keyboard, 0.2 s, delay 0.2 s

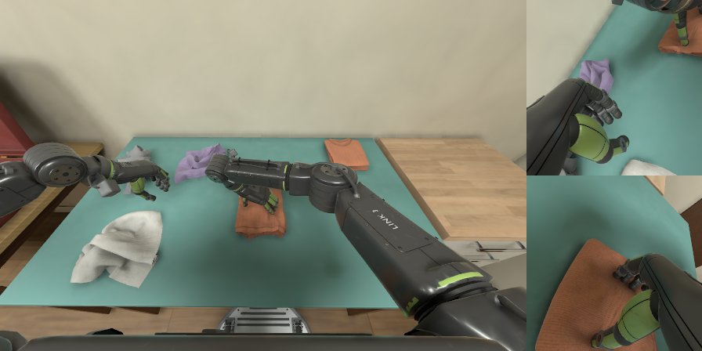R -14 547 353, 1 100 -1, 100 -1 -3, 86, tips 15 -2 125, 21 97 126, 4 99 125, -12 94 121, -28 94 107. L -311 421 313, 0 100 0, -50 0 -87, 25, tips 15 -27 124, 21 -67 125, 4 -67 125, -13 -67 121, -28 -69 109. Base. Head 0 48. Camera 1369, 0 74 67, 100 0 0

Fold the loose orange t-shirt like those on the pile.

R> r10 x1
